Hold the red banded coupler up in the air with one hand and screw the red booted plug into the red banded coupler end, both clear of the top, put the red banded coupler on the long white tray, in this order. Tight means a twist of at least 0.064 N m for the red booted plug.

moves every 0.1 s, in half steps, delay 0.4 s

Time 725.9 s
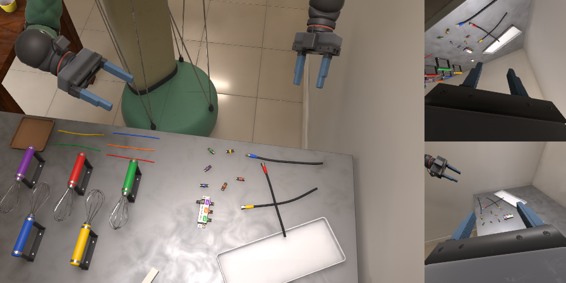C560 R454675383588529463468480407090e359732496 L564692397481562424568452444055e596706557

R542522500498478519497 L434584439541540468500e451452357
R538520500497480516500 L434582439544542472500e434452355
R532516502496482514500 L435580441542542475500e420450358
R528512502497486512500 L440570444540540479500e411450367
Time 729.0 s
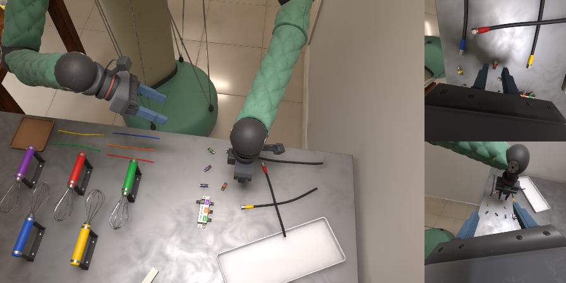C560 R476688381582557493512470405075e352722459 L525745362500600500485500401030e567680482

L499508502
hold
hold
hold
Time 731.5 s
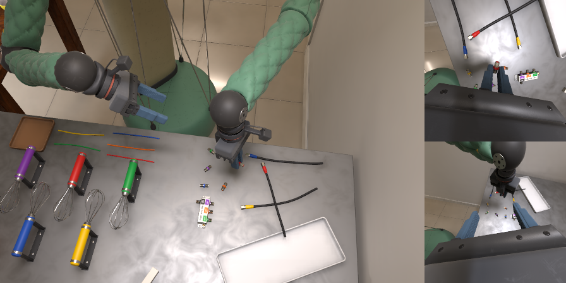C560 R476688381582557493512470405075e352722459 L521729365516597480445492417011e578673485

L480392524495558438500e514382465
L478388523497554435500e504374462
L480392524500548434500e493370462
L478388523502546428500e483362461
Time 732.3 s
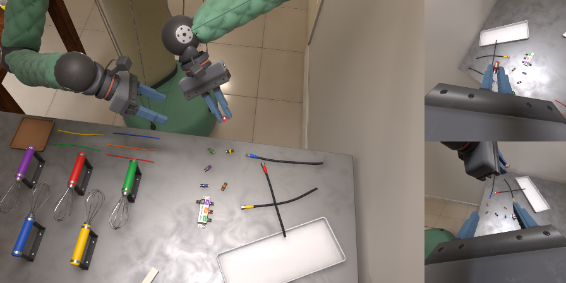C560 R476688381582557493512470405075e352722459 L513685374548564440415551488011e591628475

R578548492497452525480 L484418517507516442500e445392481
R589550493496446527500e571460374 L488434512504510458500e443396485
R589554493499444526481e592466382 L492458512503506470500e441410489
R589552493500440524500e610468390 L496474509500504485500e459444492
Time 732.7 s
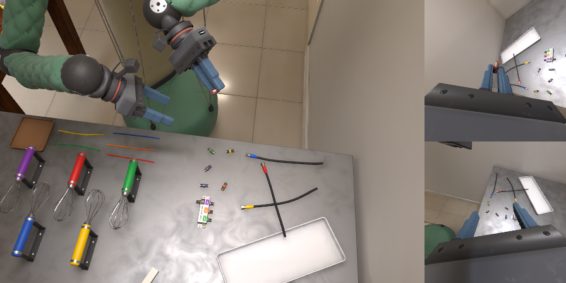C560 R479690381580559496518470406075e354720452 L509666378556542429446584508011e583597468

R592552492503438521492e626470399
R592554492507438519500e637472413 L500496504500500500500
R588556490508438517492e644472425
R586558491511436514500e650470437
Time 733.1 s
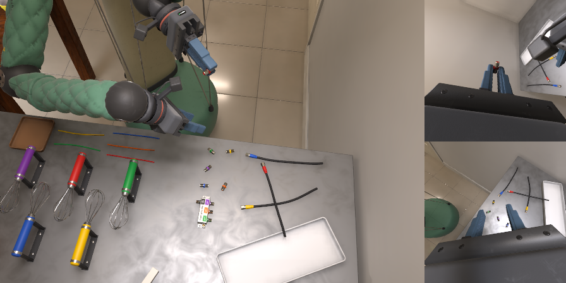C560 R498702378563574524558476422046e367713428 L505650380560522423485598516011e572574466

R584562490514436513500 L497496505
R580562488517438510500e648444441
R576562489518442508500e650436448
R562554489517450506500e639432456
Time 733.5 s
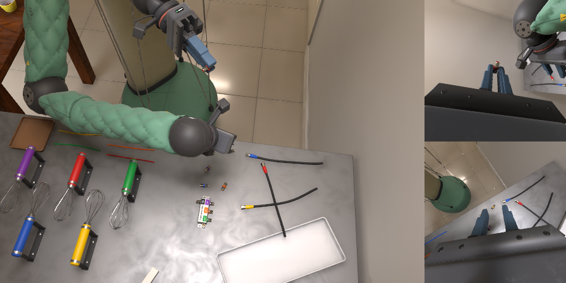C560 R516714376535580549589489456030e393707410 L505649381560521423487598517011e570571466

R558548494518456504497e634426462
R543534493514468504500e609426464
R533524495510476502500e594434473 L498496504
R514510498504488500500e561460486
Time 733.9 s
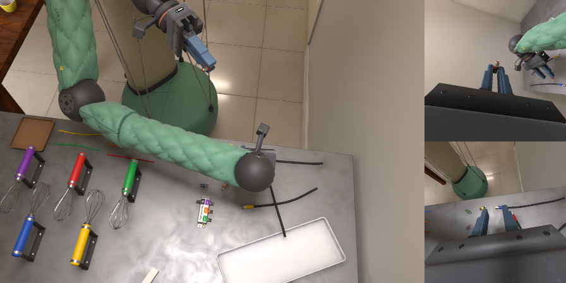C560 R533728373503573568600499498030e422697399 L505649381560521423487598516011e570571465

R506500501 L498496504
hold
hold
hold
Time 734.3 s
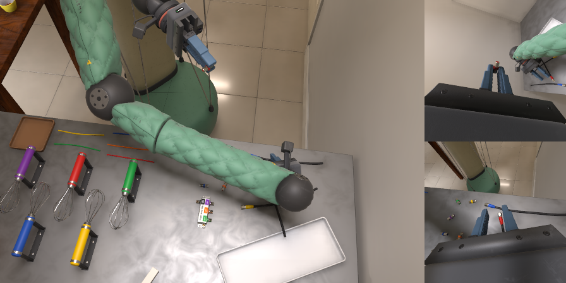C560 R543737371482565574597501523030e442684392 L505649381560521423487598516011e570571465

hold
hold
hold
hold
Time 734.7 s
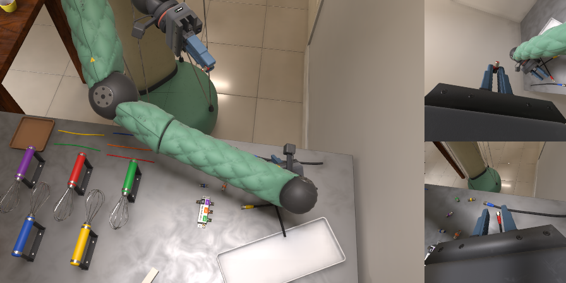C560 R543737371481564574597500525027e444682392 L505649381560521423487598516011e570571465

hold
hold
hold
R497496503 L498496504
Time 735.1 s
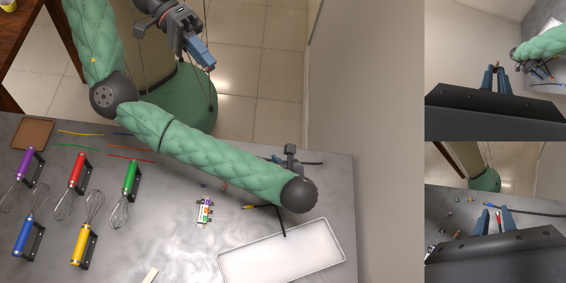C560 R544737371481564574597500525027e444682392 L505649381560521423487598516011e570571465

hold
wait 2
R499514513500498500500e524490500
R497532521e521486497
R494542522e520486496
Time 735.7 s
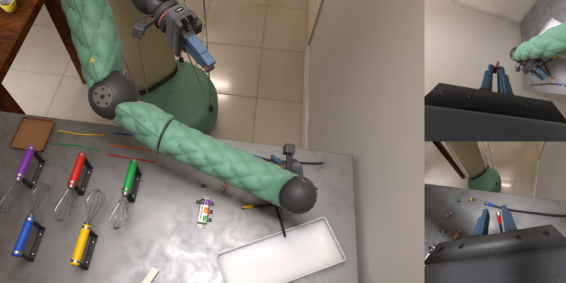C560 R543737371481564574597500525027e443683392 L505649381560521423487598516011e570571465

R494540517e521490497
R497538512e528486497
R497534505499500502500e534482498
R499520502e537488501 L500496504
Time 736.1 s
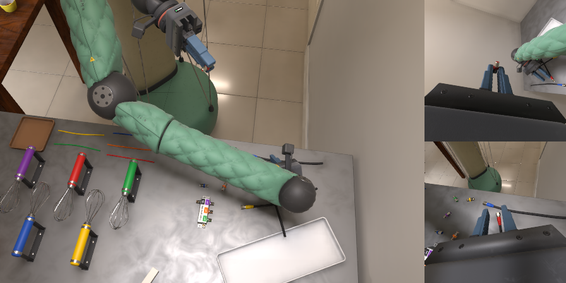C560 R543741373480564574597500526027e443682391 L505649381560521423487598516011e570571465

R500514504e532498508
R500506504
hold
hold
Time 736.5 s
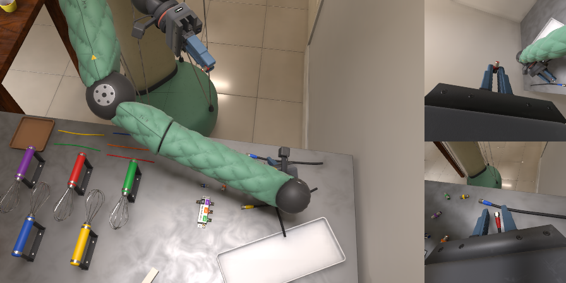C560 R542749375480564574597500526027e443679389 L505649381560521423487598516011e570571465

hold
hold
hold
hold
R500498504
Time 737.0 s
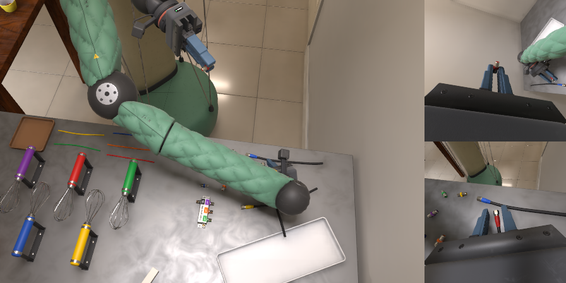C560 R542751375480564574597500526027e444679389 L505649381560521423487598516011e570571465

R502496505500500500473
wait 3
R499492502
R499472502e515474491
R499446502e507462479
R500414500e499446469
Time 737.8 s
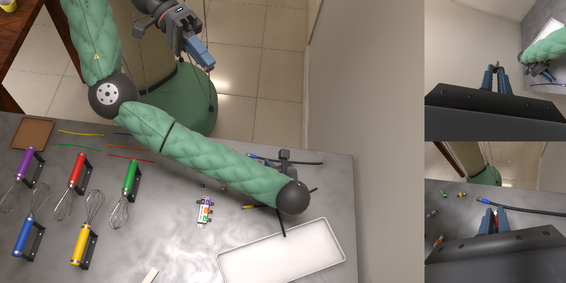C560 R543751375480564574597500526012e444679389 L505649381560521423487598516011e570571465

R498398504500504500500e489444466
R487384500500518500500e451450467
R470380499500534500500
R447384495501544498500
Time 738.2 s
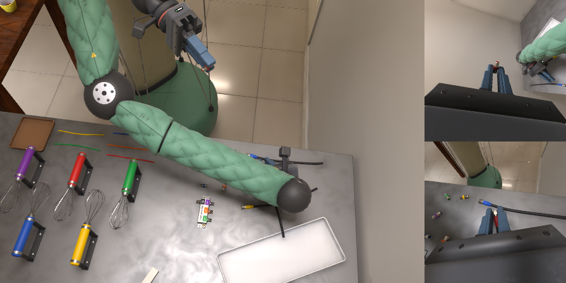C560 R542746375480564574597500526012e442674386 L505649381560521423487598516011e570571465

R433390493503546499500 L498496504
R425396492503546499500
R426398493503544499500
R426396493502546501500
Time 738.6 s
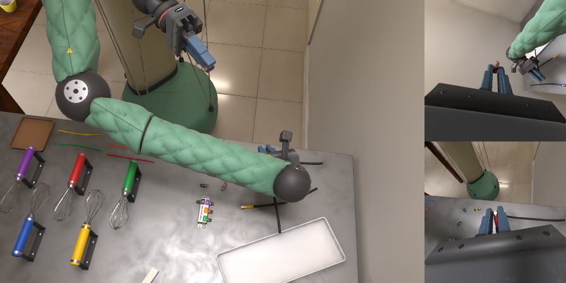C560 R540725375488565575599501515012e429664378 L505649381560521423487598516011e569571465

R428396493502546501500e376470511
R425396492500546500500e376462516
R422396493501544498500
R424398494501544498500
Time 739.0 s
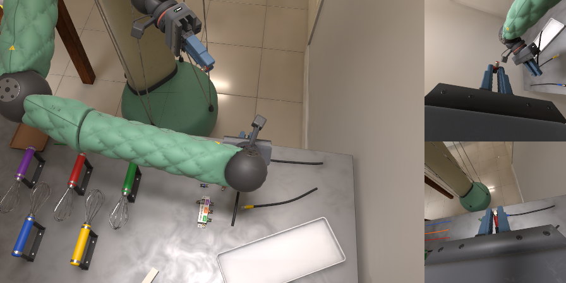C560 R525704373513565575599500483012e399658375 L504649381560521423488598516011e570571465

R426398494501544498500 L503498503
R426400493500542500500 Le493500497
R434402496500542500500 L507498503e488490497
R471426515500532500500 Le486492496
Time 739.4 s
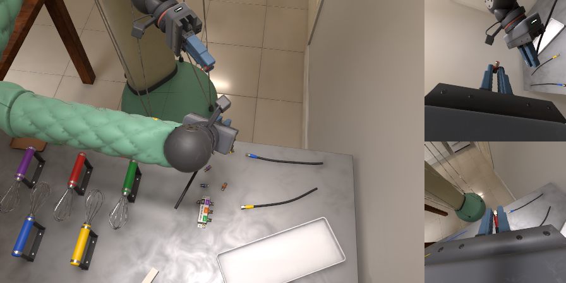C560 R510683371536565567588500453012e371648378 L504649381560521423487598516011e570571465

R508450530500520500500 L503498503
R532478535500510500500
R532492526 L504498502
R519498515
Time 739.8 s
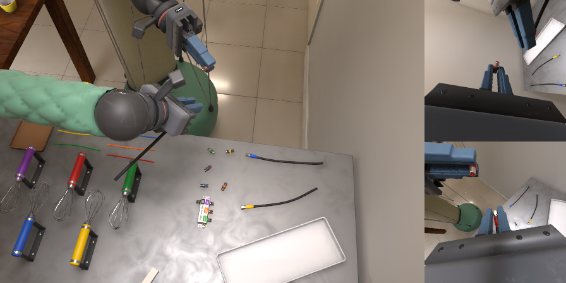C560 R495664369555565552569499428012e346634385 L505649381560520423488598516011e569569466

L498496504
hold
hold
R497496505
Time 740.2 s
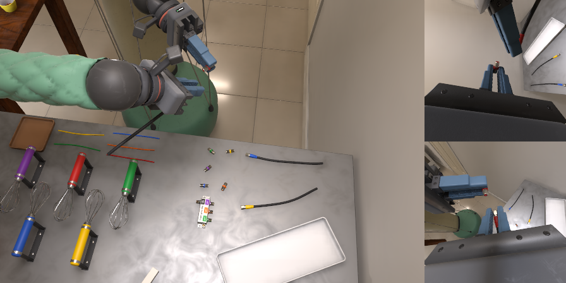C560 R498657374560565547562499421012e345632385 L505649381560521423487598516011e569568466

hold
hold
hold
R501496503
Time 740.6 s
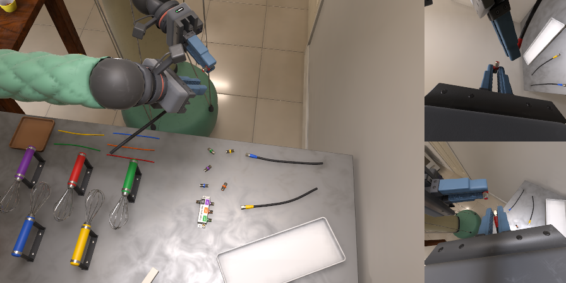C560 R499657375560565547562499421012e345632385 L505649381560521423487598516011e568568466

hold
R500494504
R498480508501500498500
R497464512
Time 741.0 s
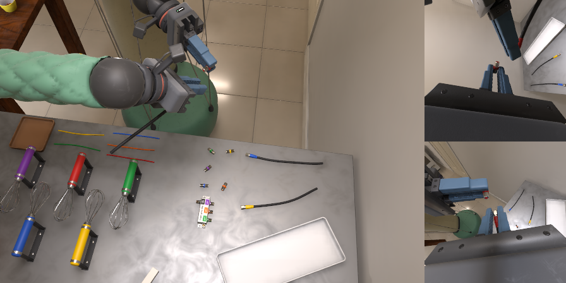C560 R499658375560565547562499421012e345632385 L505649381560521423487598516011e569568466

R496456514
R499458513
R501470512
R505484509
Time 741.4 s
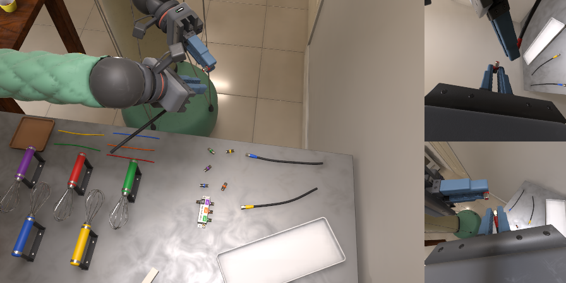C560 R499656375561564547562499421012e345632385 L505649381560521423487598516011e568568466

R507492508
R506496507e511502494
hold
R500496504
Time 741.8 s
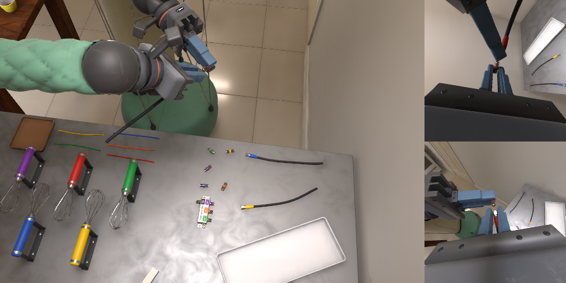C560 R498649377561564547562499421012e344630385 L505649381560521423487598516011e569568466

hold
hold
hold
hold
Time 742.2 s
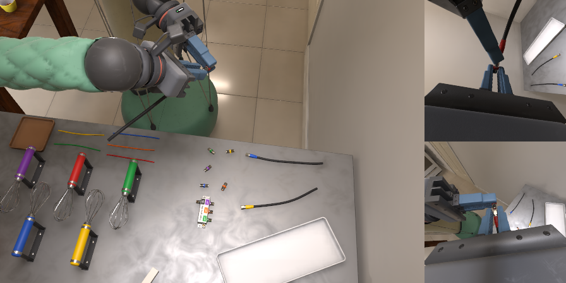C560 R499649378561564547562499421012e345630385 L505649381560521423487598516011e568568466

hold
R503498503
hold
hold
R500496504
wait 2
R502496505
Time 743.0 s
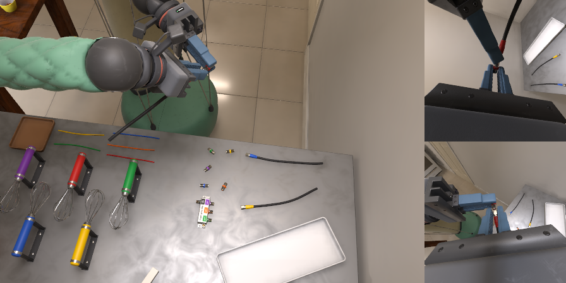C560 R500649378561564547562499421012e345630385 L505649381560521423487598516011e568568466

R503496508
R505496509
R506496507
R506496507
R506496507
R506496507
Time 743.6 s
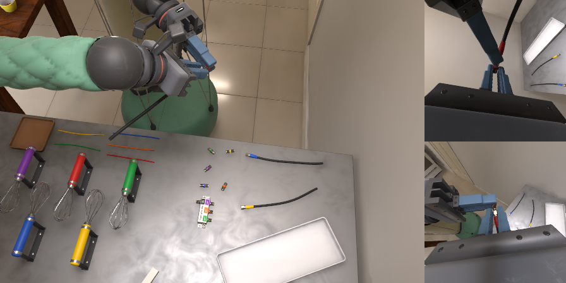C560 R500649378561564547562499421012e346630385 L505649381560521423487598516011e568568466

R504496506
hold
hold
hold
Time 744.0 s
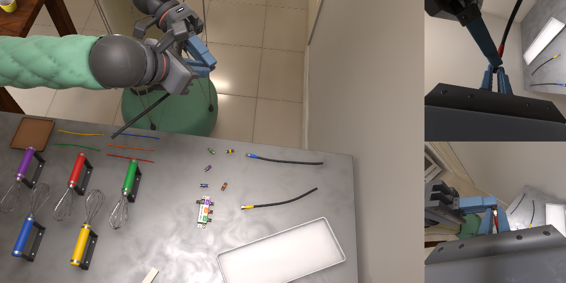C560 R501649379561564547562499422012e346630384 L505649381560521423487598516011e568568466

R502496505520500514500
R503498503539500529500
R505498503555500543500
R505498503563500549500
R505498504567500551500e575524471
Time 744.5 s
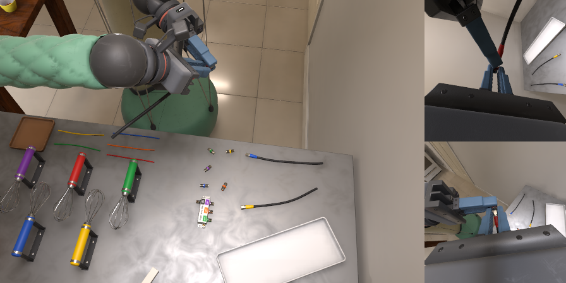C560 R501649379560564548562500422012e347630384 L505649381560521423487598516011e568568466

R504498506568500553500
R502496505568500553500
R502496505566500552500
R502498505568500553500
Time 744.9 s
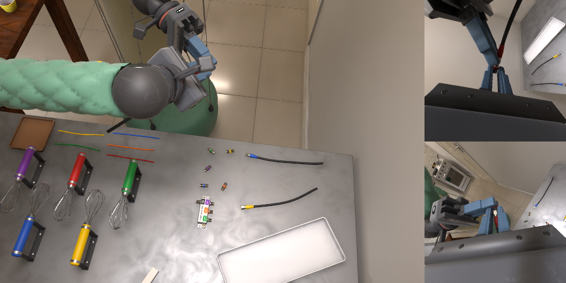C560 R501649379541556572555548431012e358634379 L505649381561521423487598517011e568568466

R502498505568500553500e542532495
R502498505569500551500
R502498505567500551500
R502500505568500553500e511528505
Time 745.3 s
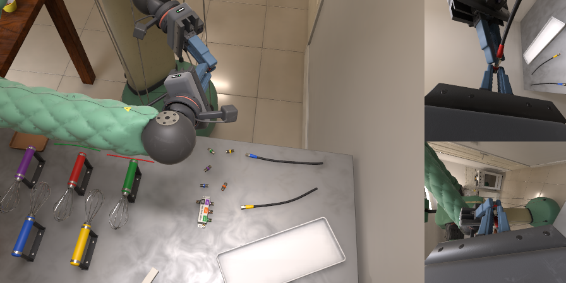C560 R501649379524528593527590466012e369639376 L505649381561521423487598517011e568568466

R502498505568500553500
R501498507570500554500
R501498507568500553500
R502498505570500554500e469512514
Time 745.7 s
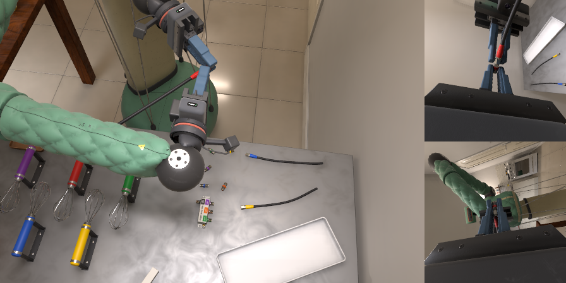C560 R501649379521489597491599513012e374644376 L505649381561521423487598517011e568568466

R500498504568500553500
R500498504566500552500
R500498504566500552500
R499498506568500553500
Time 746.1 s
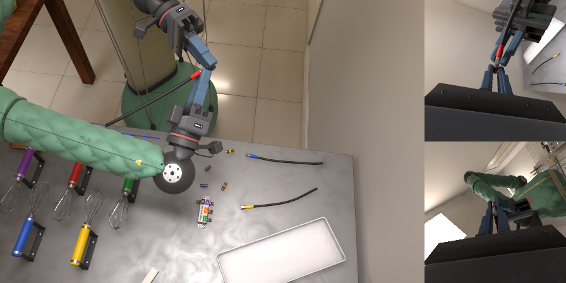C560 R501649379532454583457571556012e369648378 L505649381560521423487598517011e568567466

R499498506568498553500e444472521
R499496506568498553500
R500496504568498553500
R500498504566500552500
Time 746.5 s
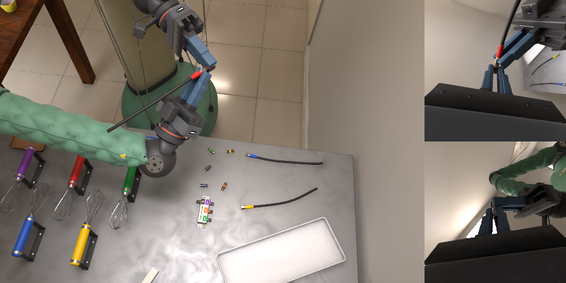C560 R501650379553436556440519578012e358647383 L505649381560521423487598517010e569568466

R500496504567500551500
R500496504569500551500
R499496506569498551500
R500496504566498552500
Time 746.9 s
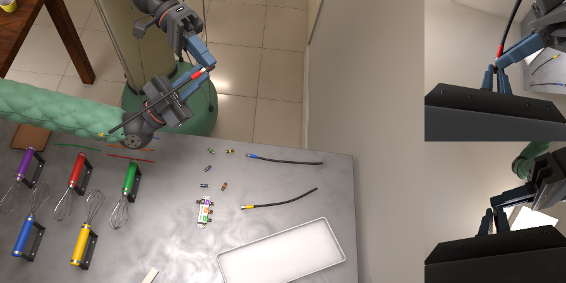C560 R501649379577441526444458571012e344639388 L505649381560521423487598516010e569567466

R500496504566498552500
R500496504561500545500 L501498503502498501500
R499494506550500536500
R499496506528500521500
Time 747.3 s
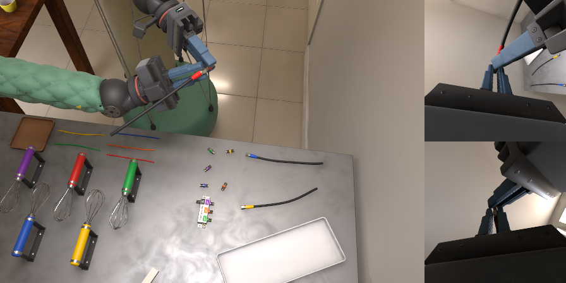C560 R501649379594467503468414539012e332629394 L505649381560520423488598516010e569567466

hold
R502496505500500500500
hold
hold
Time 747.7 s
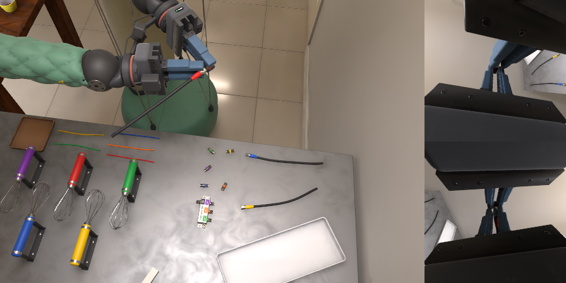C560 R501649380600498497498400502012e325620398 L505649381560521423487598516010e568568466

R499494506
R497496505
R497496503
hold
R498496504
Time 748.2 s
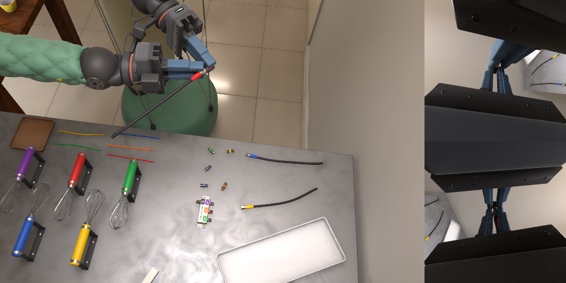C560 R501649379600499497499400500012e324620398 L505649381560521423487598517010e568568466

hold
R498496504500500500510
hold
hold
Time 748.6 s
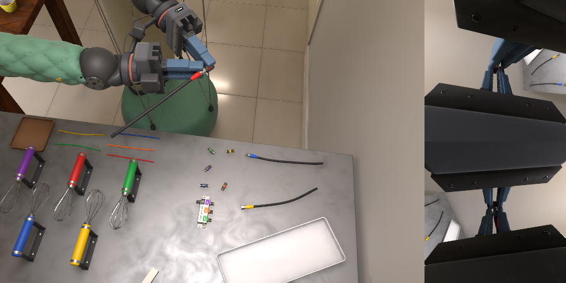C560 R501649379600499497499400500012e324619398 L505649381560521423487598517010e568568466

hold
R502496505495502496500
R504496500474502479500
R507496494448500461500e533532476
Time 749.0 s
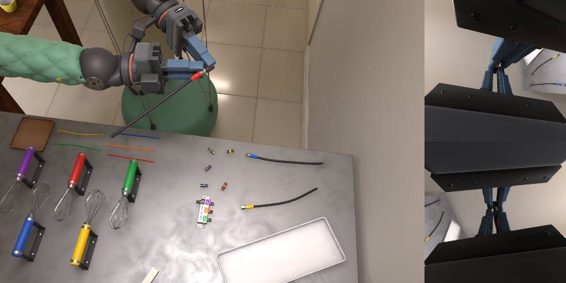C560 R501649379600499497499400500017e324619398 L505649381560521423487598517010e568568466

R506496496425500443500
R504492502412500433500
R499496506409502430500
R499496506409500430500
